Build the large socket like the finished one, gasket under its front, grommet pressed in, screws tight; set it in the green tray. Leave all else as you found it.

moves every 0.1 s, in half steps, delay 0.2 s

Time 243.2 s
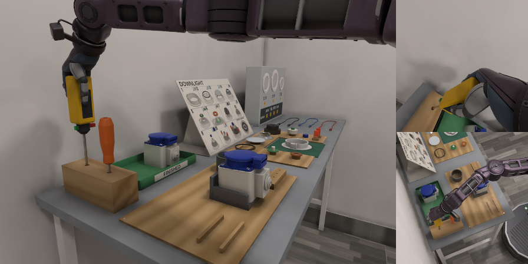C513 R431512393501600503422499562038t512514604i517563605m503565605r489565603l477560592e515473363

R501548496
R503560497
R504574500t502522495i500489498
R499548502e499516504
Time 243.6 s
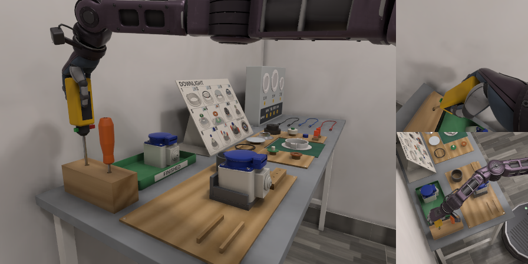C513 R432519392501600504422499562038t512514604i517563605m503565605r489565603l477560592e516477364

R501524496
R505504493
R504498495
hold
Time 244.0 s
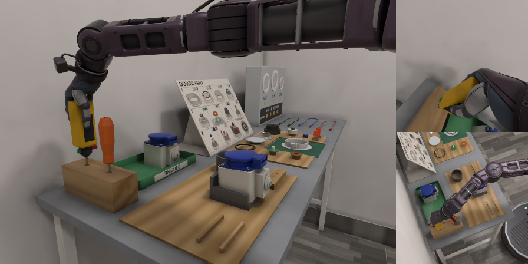C513 R431526393501600503422499562038t513514604i517563605m503565605r489565603l477560592e516480364

hold
hold
R501496496t500511498i500495499m500496499r500498500
Rt501500500i500499500m500499500r500500501
Rt500498500i500502500m500502500r500502500l500502500
